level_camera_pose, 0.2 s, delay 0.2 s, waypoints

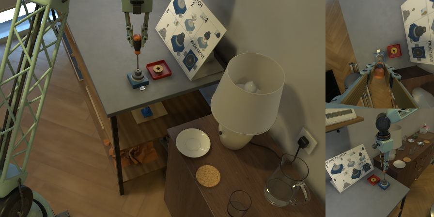R -68 1015 1175, 0 100 -5, 100 1 5, 32. Camera 1266, 3 78 62, 100 -4 0
R483754544500600495600501505032

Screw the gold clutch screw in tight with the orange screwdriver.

R483752544500600495600500491000
